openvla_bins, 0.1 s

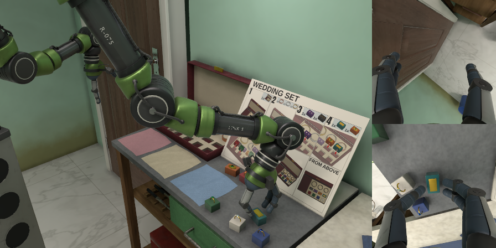R 204 236 961, 7 87 48, 90 -26 34, 34, tips 0 -26 145, 12 25 146, -12 25 147. L -341 -159 1500, 27 57 78, -43 79 -43, 126, tips 0 75 145, 12 -74 147, -12 -74 147. Camera 1514, -4 -88 -47

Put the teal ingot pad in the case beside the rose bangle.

127 129 128 128 127 130 68 128 128 128 128 128 128 128 128 128 128 128 128 128 128 128 255 128 128 128 128 128 128 128 128 128
